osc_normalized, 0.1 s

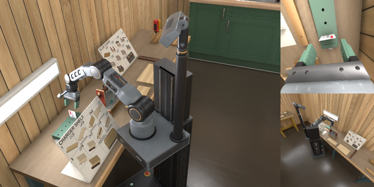R 267 -515 133, 27 14 -95, 48 -88 1, 68. Base. Camera 709 927 1305, -45 -65 -61, -80 60 -5

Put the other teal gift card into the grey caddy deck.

[0.000, 0.000, 0.000, 0.000, 0.000, 0.000, -0.44, 0.000, 0.000, 0.000]
